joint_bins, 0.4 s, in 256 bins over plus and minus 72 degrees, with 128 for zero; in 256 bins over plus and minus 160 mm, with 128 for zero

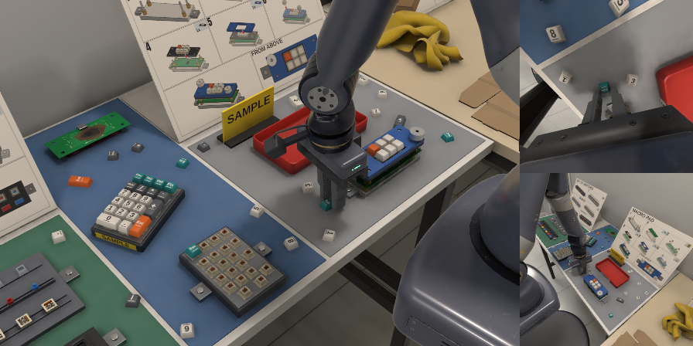R joints -6 45 118 -19 21 130, 357 6 820, -4 -12 -99, 96 -27 0, 19. Torso joints 539. Base. Camera -10 604 1477, 49 -57 -66, -76 -65 0

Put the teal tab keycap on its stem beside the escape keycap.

128 128 128 128 128 128 25 128 128 128 128
